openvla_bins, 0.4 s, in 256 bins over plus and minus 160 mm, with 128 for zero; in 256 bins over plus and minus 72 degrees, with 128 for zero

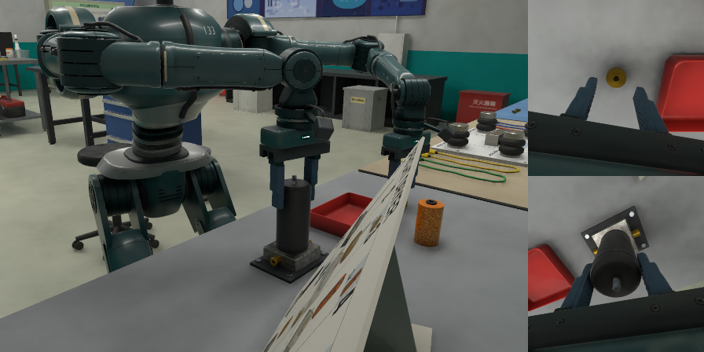R 50 34 728, -1 95 31, -81 17 -56, 57. L 315 20 993, -1 95 30, -82 17 -55, 51. Base. Camera 381, 1 -95 -31

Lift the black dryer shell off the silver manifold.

128 128 128 128 128 128 114 128 68 108 128 128 128 117 128 128 128
